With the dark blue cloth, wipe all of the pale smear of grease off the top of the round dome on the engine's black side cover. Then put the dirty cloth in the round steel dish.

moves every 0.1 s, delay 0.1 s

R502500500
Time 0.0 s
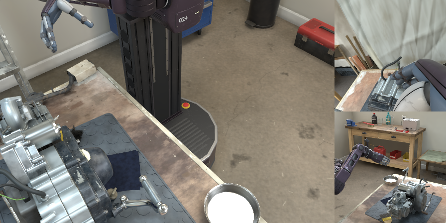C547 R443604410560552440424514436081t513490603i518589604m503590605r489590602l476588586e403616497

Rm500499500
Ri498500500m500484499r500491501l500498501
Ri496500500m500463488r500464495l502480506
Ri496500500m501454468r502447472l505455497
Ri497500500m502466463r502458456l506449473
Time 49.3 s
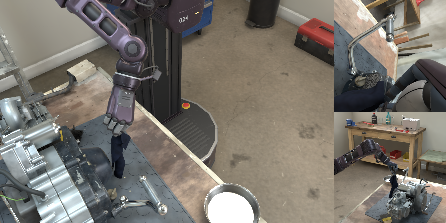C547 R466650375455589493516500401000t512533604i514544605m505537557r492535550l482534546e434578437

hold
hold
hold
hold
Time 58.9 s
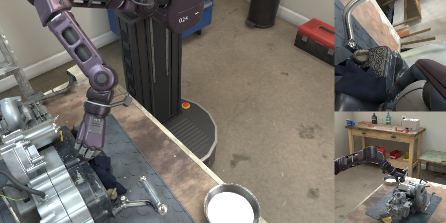C547 R447667369455589491516499401000t512532604i514543605m505537557r492535550l482534546e427587438

R499500505
R499500504
R499500504
R499501504
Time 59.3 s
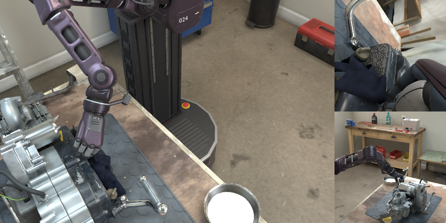C547 R446667371455589491516499401000t512532604i514543605m505537557r492535550l482534546e426587438

R499501504
R499501504
R499500504
R498500504
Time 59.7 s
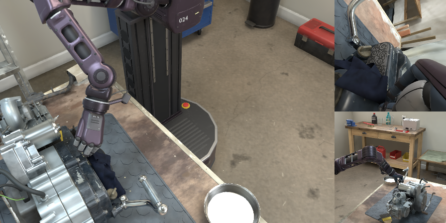C547 R446667372455589492516499401000t512532604i514543605m505537557r492535550l482534546e426586439

R499501504
R499501504
R499502504
R499502504
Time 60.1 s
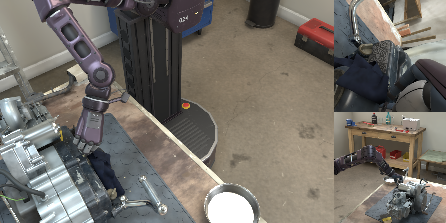C547 R445668374455589491516498401000t512532605i514543605m505537557r492535550l482534546e426586440

R499502504
hold
hold
hold
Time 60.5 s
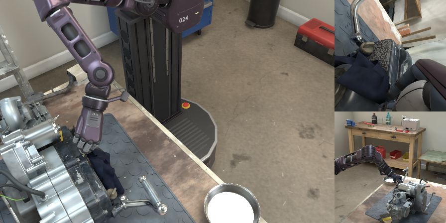C547 R445668375455589491516498401000t512532605i514543605m505537557r492535550l482534546e425586440

R501502503501500500500t501507498i501494498
R502503505t501508498i501493498m500500499l500500499
R504499506r499501499
R505493505m500500498
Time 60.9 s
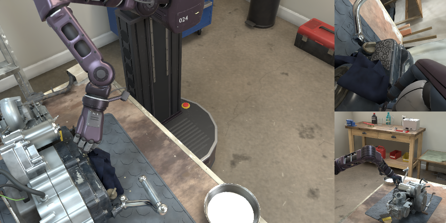C547 R445668376455589492516499401000t512532605i514543605m505537556r492535550l482534545e425585441

R508484504
R513478503t501507498i501495498m500501500
R520476501m500500501r500500501
R527477499t501508498l500500501
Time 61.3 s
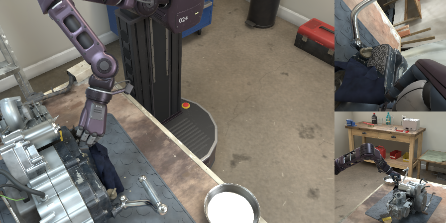C547 R451660377455589492516499401000t512531605i514542605m505537556r491535550l482534545e428581442

R533478497t501510498i501494498m500500501
R536478496
R533481496
R526485497t502510497i500494498
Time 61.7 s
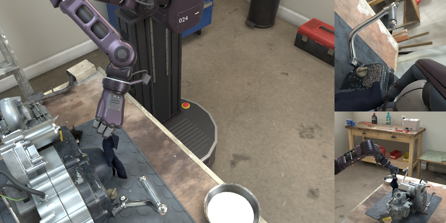C547 R463653376455589492516499401000t511532605i515541605m505537557r491535551l482534546e433578439

R515492499i501494498
Ri501494498
R501499500
Rt503508498
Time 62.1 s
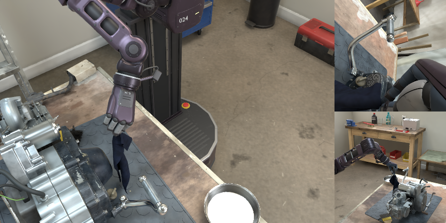C547 R466651375455589492516499401000t510535604i515540604m505537557r491535551l482534546e436577437

Rr500499500
hold
R501500501
Rt504503500i500502501m500499502r500500502l501499501
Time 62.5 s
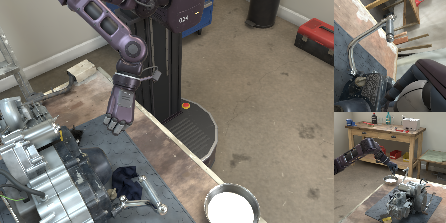C547 R466651375455589492516499401000t509534605i515540605m505537557r491534551l482534546e435577437

Rm500499504r500500503l501499502
Rm500500504r500500503l501499503
Rt503504499i499499500r500500502
hold
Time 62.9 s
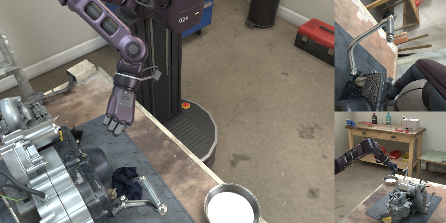C547 R466651375455589492516499401000t510535605i515542605m505537561r491534554l482533549e435577437

Rt503505499i500497499m500500501
hold
Rt503505499m500500499
Rt503504498i501497499m500500499
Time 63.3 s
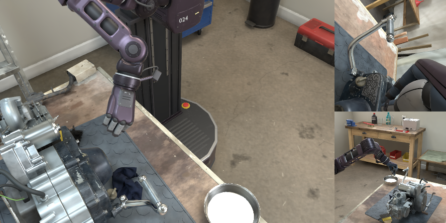C547 R466651375455589492516499401000t509535605i514543605m505537561r491534554l482533549e435577437

Ri501498499
Ri501497499
Rt503506498i501496498m500500499r500500499l500500499
R505498503500500499500t503503499i500498499
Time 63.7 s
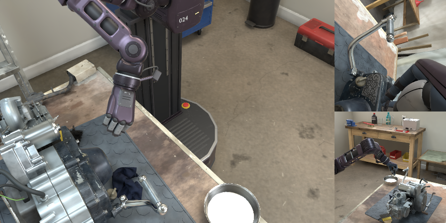C547 R466651375455589492516499401000t510535604i515542605m505537560r492534554l482533549e435577437

R513497509t502488502i498513503m500500501r500499500
R521500515500500498500t502470501i498531502m500500502r500500501l500500501
R526510520501500498500t502465500i499535500m500500502r500500502
R523524520501500498500i500523497
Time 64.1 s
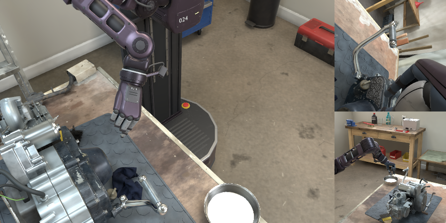C547 R473652380457590492516499401029t512511606i513567608m505537562r492534555l482533549e438576436

R513539515t501488498i500512497l500500501
R504547509500499499500i499506498
R499552506t500499500i499504498
R498551506i500503498
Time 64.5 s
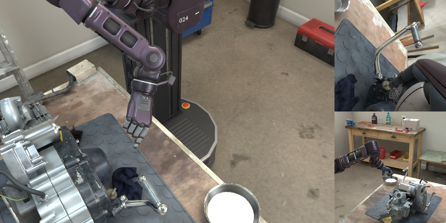C547 R476669384458591493517500401045t513499604i513576607m505537562r492534555l482533550e440586427

R498547506i500503498
R498541505t500501500i500503498
R498532504i500504498
R499521503i500504498
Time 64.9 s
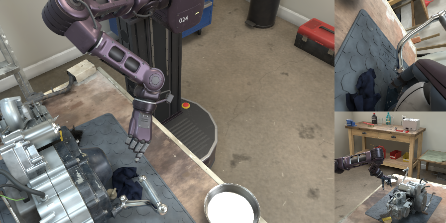C547 R475687386458591493517500401044t513500605i513575607m505537562r492534555l482533550e440598420

R500510502i500504498
Ri500504498
Ri500504498
Ri500503498
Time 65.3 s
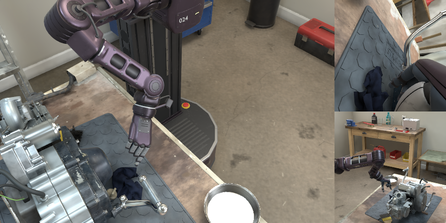C547 R475688386459591492517499401044t513500605i513576607m505537562r492534555l482533550e441600420

Ri500503498
Ri500503498
Ri500504498
Ri500504498
